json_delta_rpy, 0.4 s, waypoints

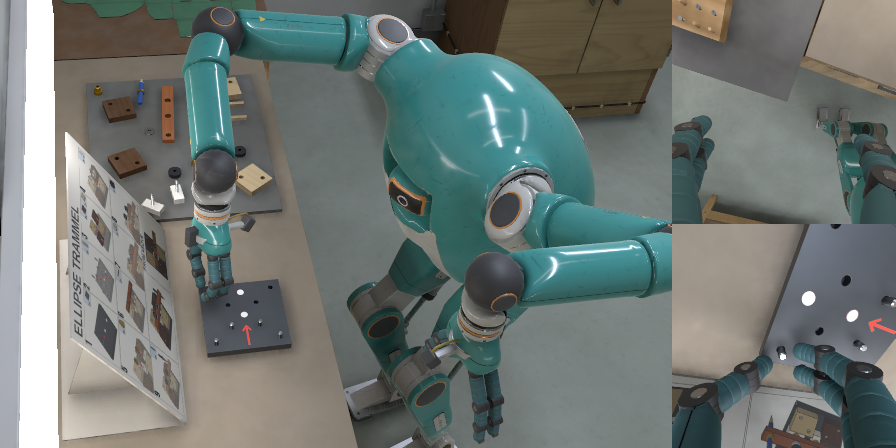R 547 8 37, 15 20 -97, -16 97 17, 18, tips 0 -19 145, 12 16 147, -12 16 147. L 353 463 238, 0 0 -100, 0 -100 0, 126, tips 0 75 145, 12 -74 147, -12 -74 147. Base. Camera 930 986 1339, -37 -57 -73, -89 46 9

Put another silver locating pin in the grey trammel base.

{"right": {"position": {"x": -14.2, "y": -36.5, "z": 33.2}, "rotation": {"roll": -0.2, "pitch": -0.1, "yaw": 0.0}, "grip": 0.13, "thumb": {"thumb_x": 0.0, "thumb_y": 1.5, "thumb_z": 0.3}, "index": {"index_x": 0.0, "index_y": 0.5, "index_z": -0.2}, "middle": {"middle_x": 0.0, "middle_y": -0.1, "middle_z": 0.1}}, "left": {"position": {"x": 0.1, "y": -0.2, "z": 0.1}}, "base": {"forward": -0.1, "left": -0.1, "turn_left": 0.0}}
